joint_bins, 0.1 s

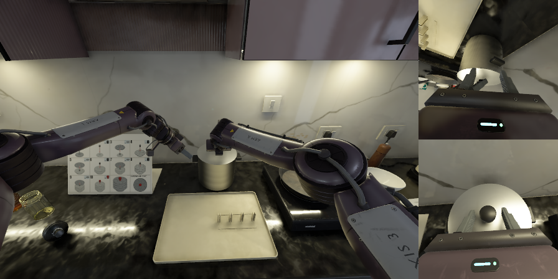R joints 104 -7 -122 44 -44 -2 -38, 783 40 1056, 72 10 -69, 14 -99 1, 60. L joints 108 39 -109 70 -50 24 -97, 700 176 1082, 38 -45 -81, 76 65 0, 54. Torso joints 744. Base. Head 6 30. Camera 148 12 1480, 86 9 -50, 11 -99 0

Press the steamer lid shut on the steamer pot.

129 129 129 131 127 127 129 139 128 128 128 128 128 128 128 126 128 128 128 128 128 128
